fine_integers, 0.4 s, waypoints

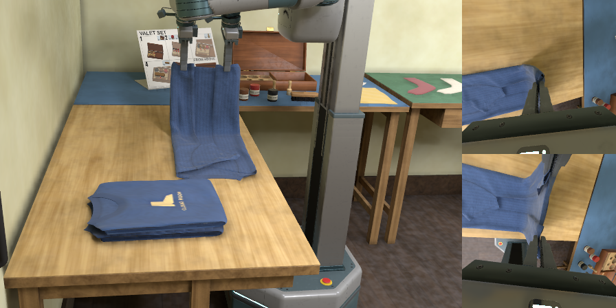R 321 -55 264, -1 -24 -97, -1 -97 24, 7. L 482 -58 264, 0 -24 -97, -1 -97 24, 5. Base. Camera 634 1920 710, -16 -92 -37, -99 15 5
32050,-5524,26386,29017,-139,-95,745,48224,-5794,26434,29021,-189,1,524,0,0,0

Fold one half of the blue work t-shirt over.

32042,-5168,26401,28963,-142,-81,597,48286,-5442,26434,28949,-177,0,0,76,10780,-15
